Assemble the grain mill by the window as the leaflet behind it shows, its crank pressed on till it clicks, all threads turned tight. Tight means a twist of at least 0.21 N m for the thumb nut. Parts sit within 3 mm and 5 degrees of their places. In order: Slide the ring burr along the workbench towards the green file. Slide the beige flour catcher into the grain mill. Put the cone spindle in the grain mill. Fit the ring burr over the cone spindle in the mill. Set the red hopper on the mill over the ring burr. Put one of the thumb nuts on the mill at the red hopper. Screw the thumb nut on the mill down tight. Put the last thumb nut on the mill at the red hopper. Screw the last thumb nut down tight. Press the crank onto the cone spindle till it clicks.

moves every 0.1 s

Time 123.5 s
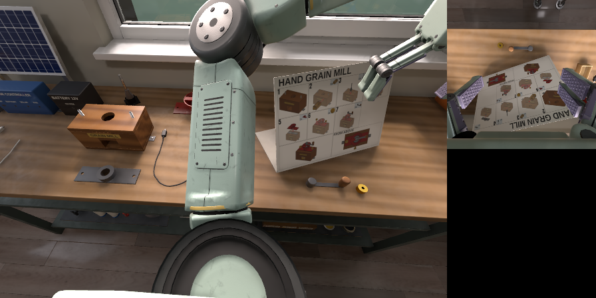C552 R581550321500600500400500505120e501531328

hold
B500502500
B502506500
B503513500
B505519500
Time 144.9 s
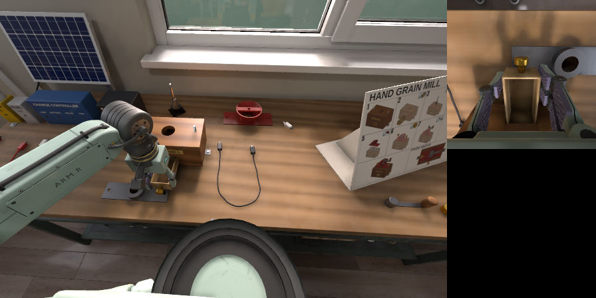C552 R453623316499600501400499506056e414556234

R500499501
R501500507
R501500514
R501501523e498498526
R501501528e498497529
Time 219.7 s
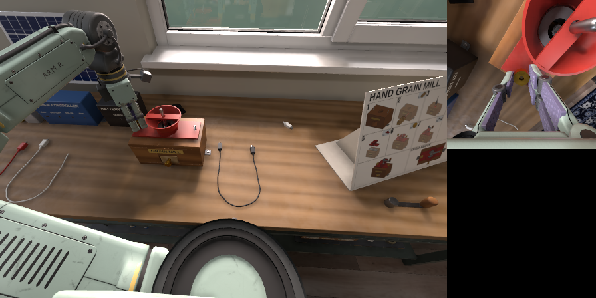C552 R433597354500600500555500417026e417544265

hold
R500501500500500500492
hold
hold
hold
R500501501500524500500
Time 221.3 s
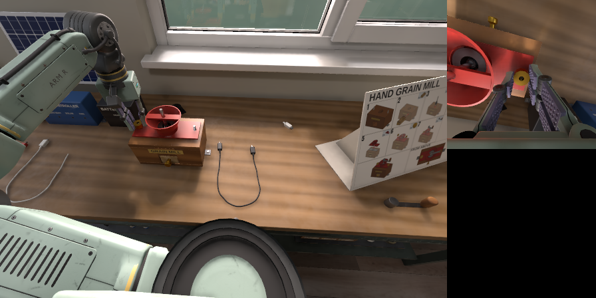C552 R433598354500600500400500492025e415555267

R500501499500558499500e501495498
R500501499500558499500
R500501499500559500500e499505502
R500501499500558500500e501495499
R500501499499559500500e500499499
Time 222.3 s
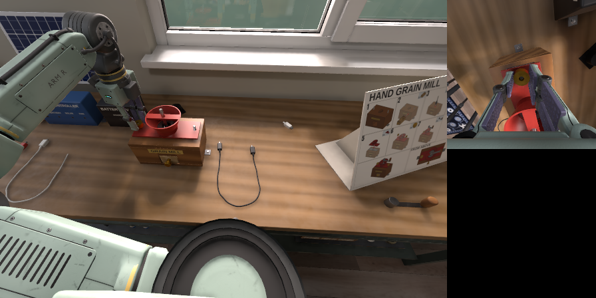C552 R433598354500600501535499594026e415554267

R500501499499532500500e499506502
R499500500500530500500e500499499
R500500500500528500500e502490497
R500500500500523500500
R500500500500521500500e500499499
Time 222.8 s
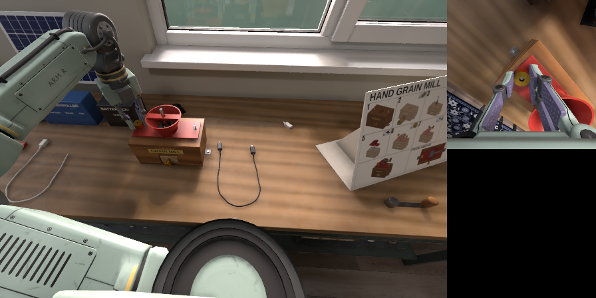C552 R433597354500600500577500564026e415553267

R500500500500518500500
R500500499500515500500
R501500499500509500500
hold
hold
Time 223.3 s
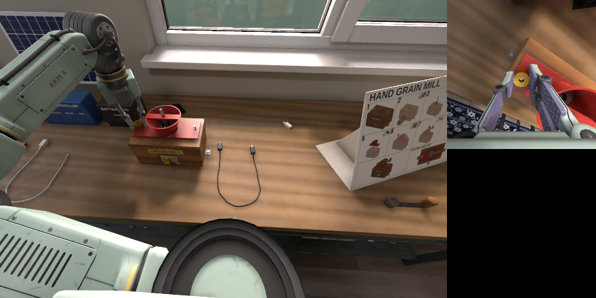C552 R433598354500600500588500548025e415554267

R500500500500500500500
R500500500500500500504
hold
hold
R500500500500500500510
R500500500500500500506
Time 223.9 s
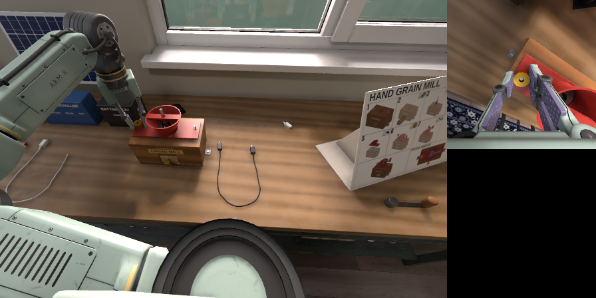C552 R433598354500600500588500548028e415554267

R500499500
R500494499
R500487499
R500474499
R501460500e507479504
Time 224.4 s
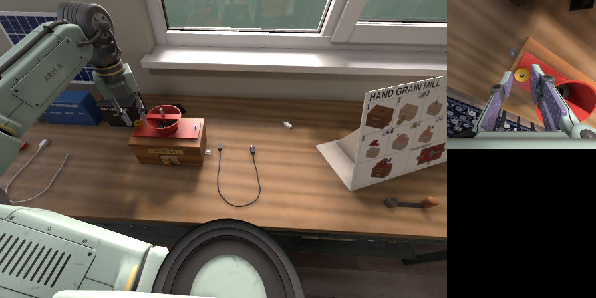C552 R433592354500600501588500548031e415552267

R506453502499499500500e510474508
R512452505499497500517e513473513
R522463509499495500500e513478516
R533478512499493499500e513482520
R542494515498491499500e513489523
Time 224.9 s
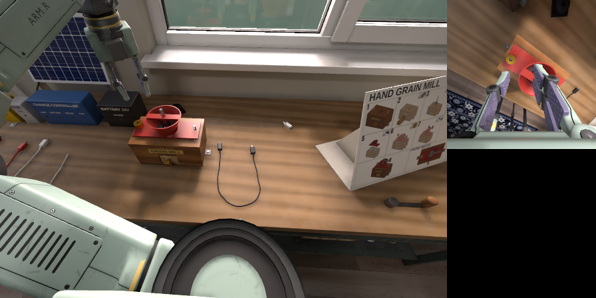C552 R442571357501600499584500554045e422540275

R546508516498489499500e512495525
R549515517498489499500e512498526
R549517517498489498500e512499526
R547517516499490498500e513501526
R548517516499490498500e514502527
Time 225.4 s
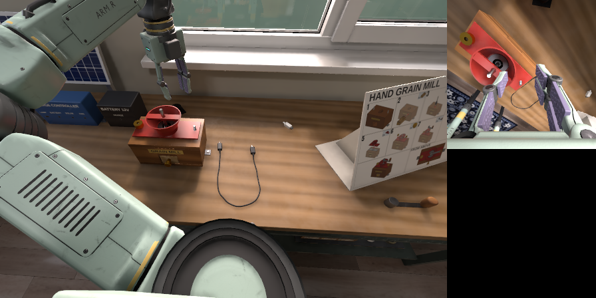C552 R468578366503600496572501569048e429538289

R547517516499489498500e515503527
R547517516499489498500e517503528
R548518517499490498500e520504529
R549518517499490498500e521504528
R549518517499489498500e523505528
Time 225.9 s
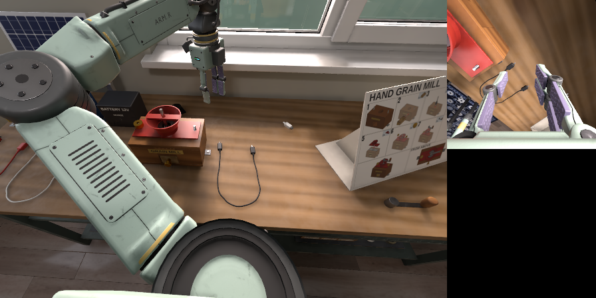C552 R494587375507600494557501582048e439540305

R548517516500489498500e522511528
R548517517500489497500e522520530
R548517517499490497500
R548518517499490498500
R548517516500489498500e530508523
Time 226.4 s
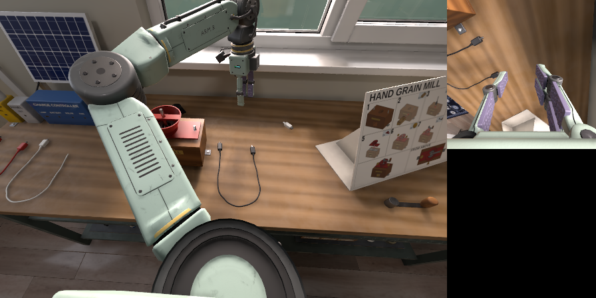C552 R520597384512599493540501592048e453547321

R547517516500489498500e531506520
R547517517500490498500e532507518
R547517517501490497500
R547517516501489497500
R547517516500489498500
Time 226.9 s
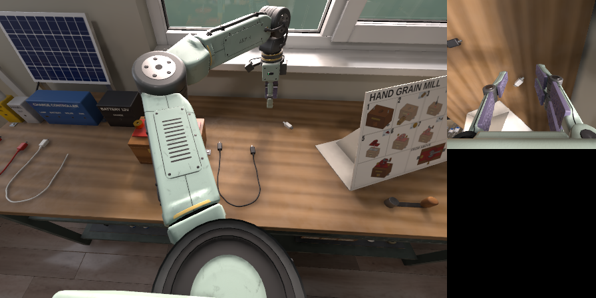C552 R546606393517598496520501598048e472552332

R547517517500490498500e540510514
R543517516501491498500e536509510
R534517513501492498500e529509507
R521517508501495498500
R509515504501498499500
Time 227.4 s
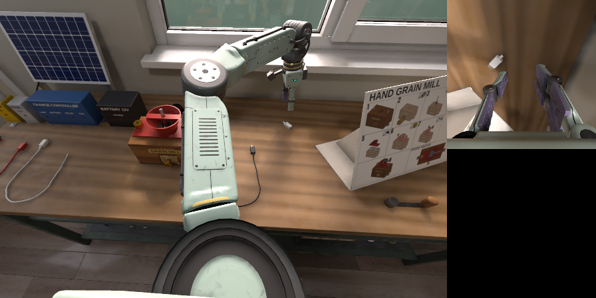C552 R566616400521598498505501600048e489558337

R502509502
hold
hold
R499500500
hold
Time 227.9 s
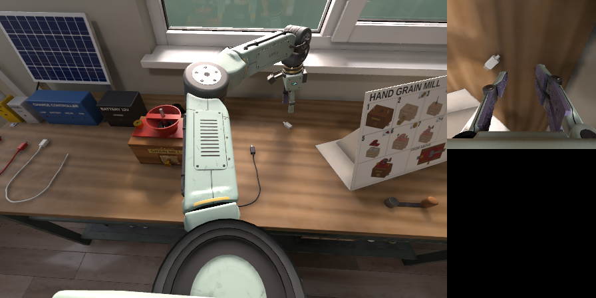C552 R566618401521598499505500600048e490559338

hold
Re500495499
Re503484497
Re506475495
Re509472494
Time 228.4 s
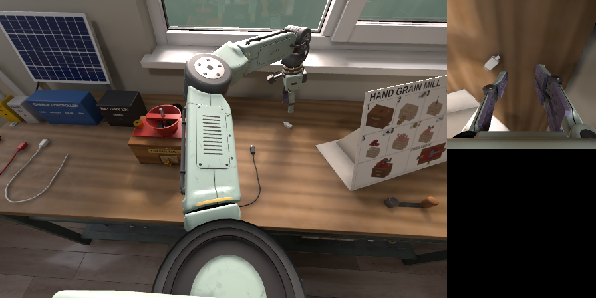C552 R566618401521598499505500600048e491554337

Re511473494
Re512475493
R500499500e513477493
Re514479493
Re516479492
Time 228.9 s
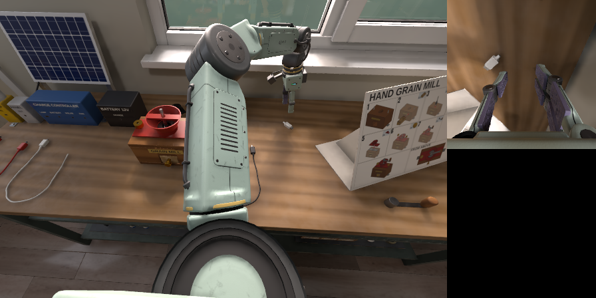C552 R566618401521598499505500600048e497541333

Re517482492
Re518483492
Re515487493
hold
hold
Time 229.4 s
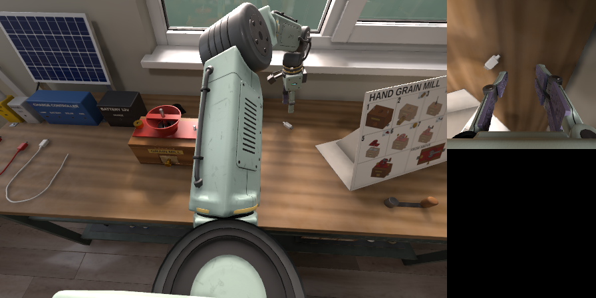C552 R566618401521598499505500600048e505533330

hold
hold
B500498500
B500495500
B501491500
B501487500
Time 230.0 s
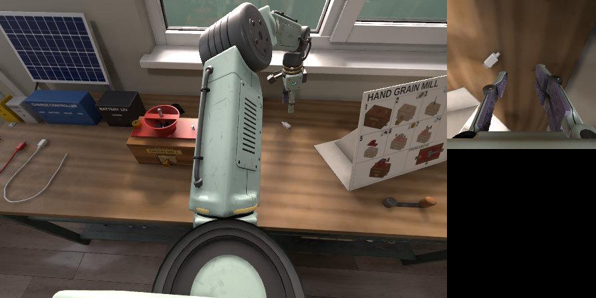C552 R566618401521598499505500600048e505533330

B501483500
B501479500
B501476500
B501474500
B501471499
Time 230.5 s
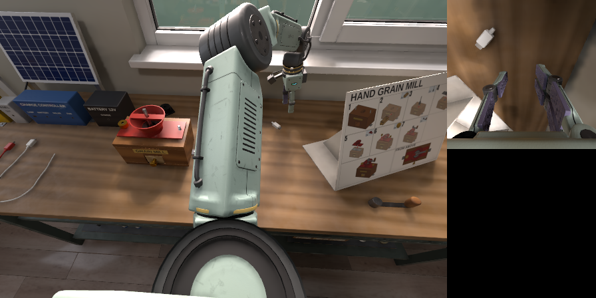C552 R566618401521598499505500600048e505533329

B502469499
B502465500
B502463500
B502462500
B502460500
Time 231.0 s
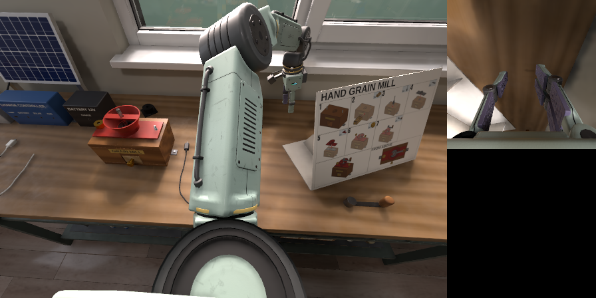C552 R566618401521598499505500600048e505533330

B502458500
B502457499
B503456499
B503455500
B502455500
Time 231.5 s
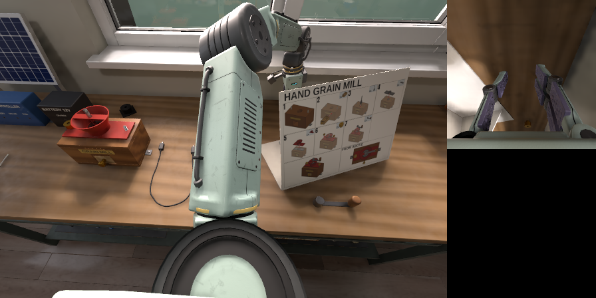C552 R566618401521598499505500600048e507533330

B502455500
B502455499
B503455499
B503457500
B502458500
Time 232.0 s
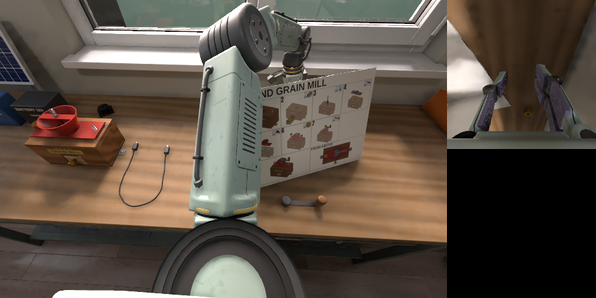C552 R566618401521598499505500600048e505533329

B502460500
B502460499
B502463499
B502466500
B502469500
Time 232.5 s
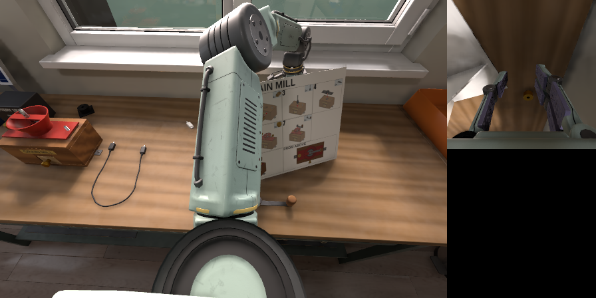C552 R566618401521598499505500600048e505533329

B501472500
B501474500
B501477500
B501481500
B501484500
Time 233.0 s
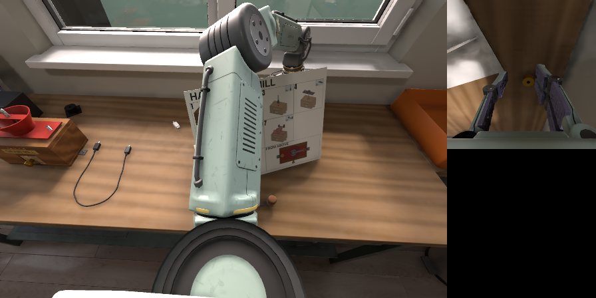C552 R566618401521598499505500600048e505533329

B501487500
B501491500
B500495500
hold
hold
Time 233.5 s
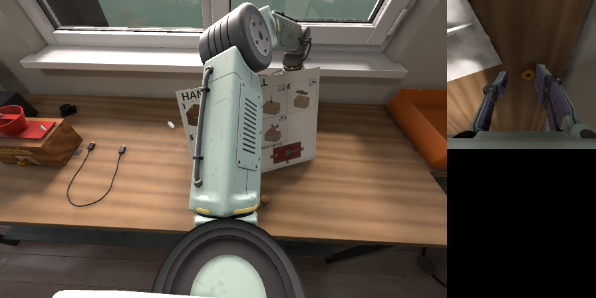C552 R566618401521598499505500600048e505533329

hold
R504503504
R509507507e503517508
R512515508e503524511
R510521508e503525510
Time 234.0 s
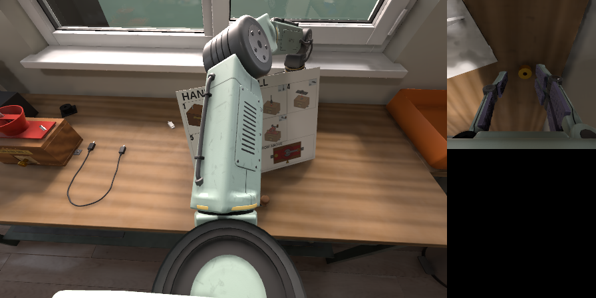C552 R569621403521598498505501600048e506539332

R508520504e502519507
R504514501e499512504
R502507500
hold
R500500500
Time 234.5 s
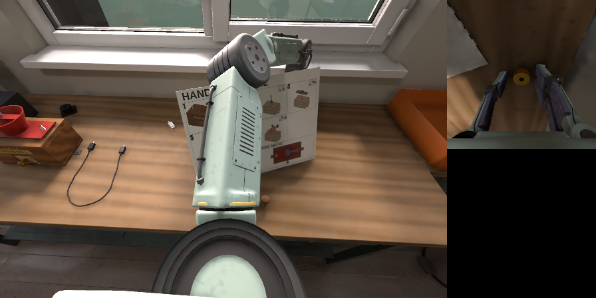C552 R572628404521598498505500600048e507546335

R500499500501500500471
hold
R500500500500500500500
hold
hold
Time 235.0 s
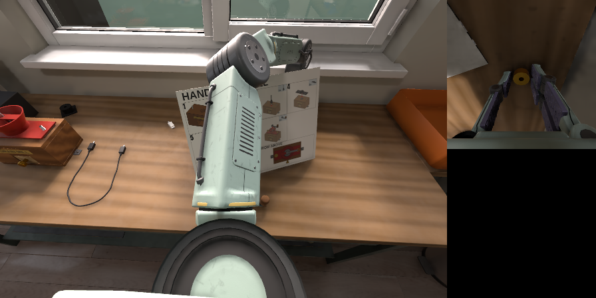C552 R572628404521598499505500600034e506545335

R500500500
hold
hold
R500500500500500500492
hold
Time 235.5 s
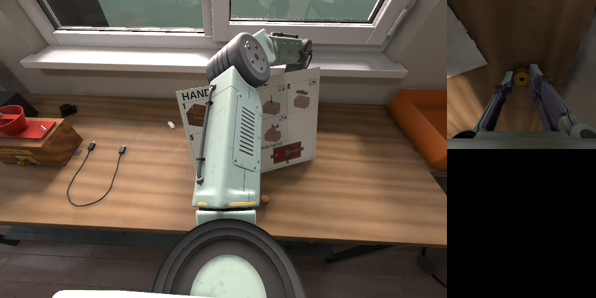C552 R572628404521598499505500600026e506545335

hold
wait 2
R498493499
R496484498e490497500
R494472496e483494499
R492466495e482492498
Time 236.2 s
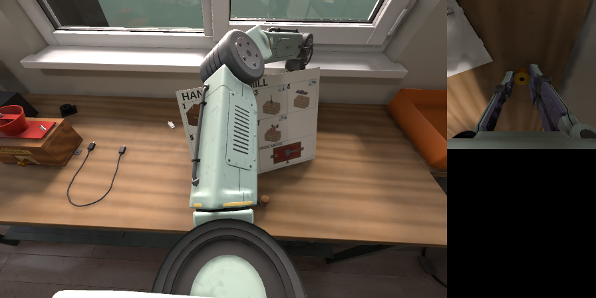C552 R570621403521598499505500600025e502544334

R494469496e486495498
R496478497e490499499
R498490499
hold
hold
